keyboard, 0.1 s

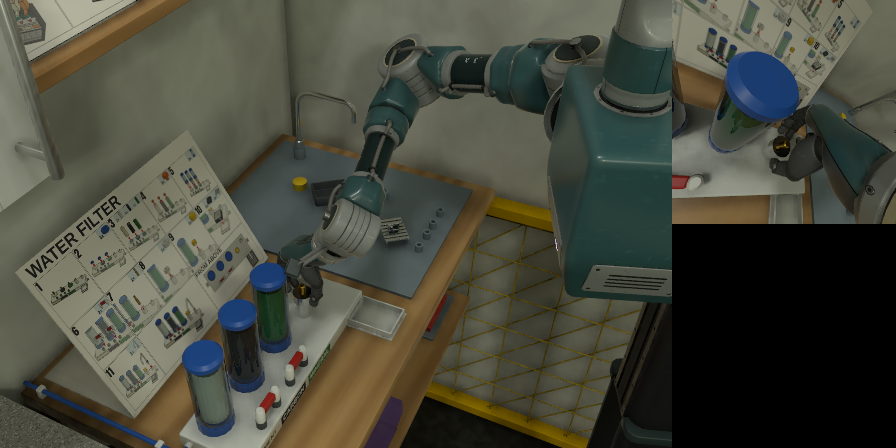R -73 878 878, 0 100 0, -71 0 71, 42, tips 15 19 124, 24 75 126, 6 75 125, -10 40 62, -22 40 57. Base. Camera 962, -1 64 77, 100 2 0

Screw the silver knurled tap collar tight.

> f1 q11
